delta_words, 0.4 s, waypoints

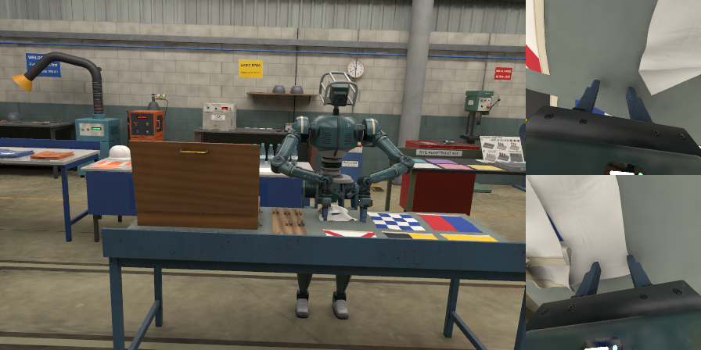R 364 659 2095, 0 100 1, -1 1 -100, 48. L 566 653 2044, -2 98 -22, 1 22 98, 48. Base. Camera 663, 1 20 98, 100 -3 0

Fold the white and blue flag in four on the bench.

R down 1 tipaway 0 L up 13 away 2 tipaway 1 ccw 2 close 1 B500500500
